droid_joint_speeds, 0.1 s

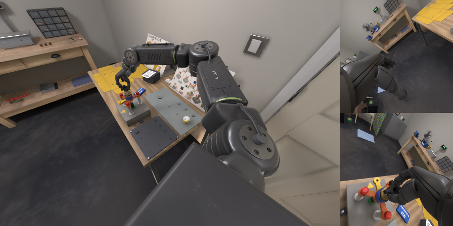R joints 102 50 -109 76 105 -46 -9, 643 -282 214, 0 0 -100, 87 50 0, 24, tips 13 20 104, 19 57 105, 6 58 105, -9 36 47, -18 35 43. L joints 137 54 -120 118 84 -68 64, 502 202 341, 0 0 -100, -100 0 0, 81, tips 13 10 103, 18 -89 104, 3 -90 105, -11 -90 102, -24 -88 86. Torso joints 734. Base. Head -48 49. Camera 107 -58 593, 44 -49 -75, -74 -67 0

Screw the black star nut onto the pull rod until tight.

[-0.01, 0.00, 0.01, 0.00, -0.01, 0.00, 0.00, 0.88, 0.000, 0.000, 0.000, 0.000, 0.000, 0.000, 0.000, 0.000, 0.000, 0.000, 0.000, 0.000, 0.000, 0.000, 0.000, 0.00, 0.00, 0.00, 0.00, 0.00, 0.00, 0.00, 0.00, 0.000, 0.000, 0.000, 0.000, 0.000, 0.000, 0.000, 0.000, 0.000, 0.000, 0.000, 0.000, 0.000, 0.000, 0.000, 0.000, 0.000, 0.000, 0.00, 0.00, 0.00]
